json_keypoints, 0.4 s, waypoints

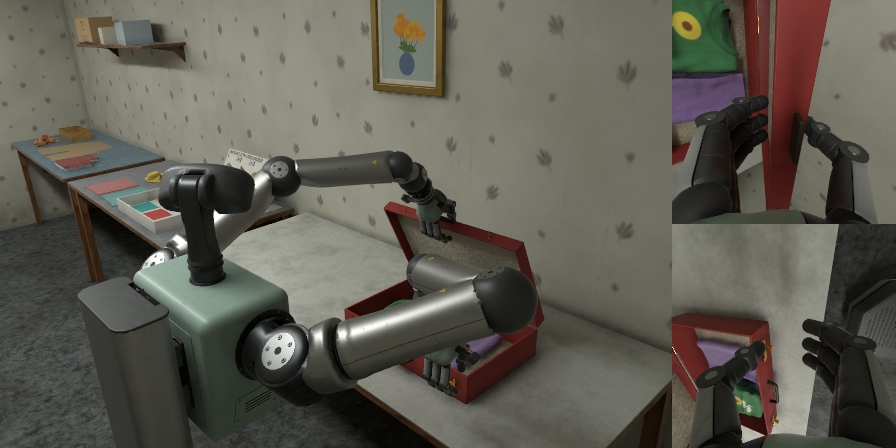R 492 -247 159, 32 -1 -95, -95 -2 -32, 43, tips 0 -31 145, 23 29 147, 0 29 147, -23 29 147. L 799 11 362, 63 0 -78, 78 -3 63, 37, tips 0 28 145, 23 -26 147, 0 -26 146, -23 -26 146. Base. Camera -362 -874 949, 60 71 -36, 74 -66 -6
{"right": {"points": [453.8, -245.7, 272.7, 521.8, -246.7, 168.9, 462.5, -247.9, 149.0], "thumb": [0.0, -31.2, 144.7], "index": [23.0, 29.4, 146.7], "middle": [0.0, 29.1, 146.7], "ring": [-23.0, 29.4, 146.7]}, "left": {"points": [724.2, 11.0, 456.0, 821.3, 10.6, 380.1, 777.2, 12.2, 344.7], "thumb": [0.0, 27.9, 144.8], "index": [23.0, -26.2, 146.6], "middle": [0.0, -26.3, 146.3], "ring": [-23.0, -26.4, 146.3]}, "base": [0.0, 0.0, 0.000]}

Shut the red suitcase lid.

{"right": {"points": [451.6, -230.0, 262.0, 525.1, -231.7, 162.1, 467.7, -243.3, 139.8], "thumb": [0.0, -31.0, 145.2], "index": [23.0, 29.5, 146.5], "middle": [0.0, 29.0, 146.7], "ring": [-23.0, 29.2, 146.7]}, "left": {"points": [694.5, 12.7, 441.7, 795.1, 11.2, 369.5, 748.4, 13.2, 330.3], "thumb": [0.0, 30.9, 144.7], "index": [23.0, -28.6, 146.5], "middle": [0.0, -28.0, 146.2], "ring": [-23.0, -29.0, 146.2]}}
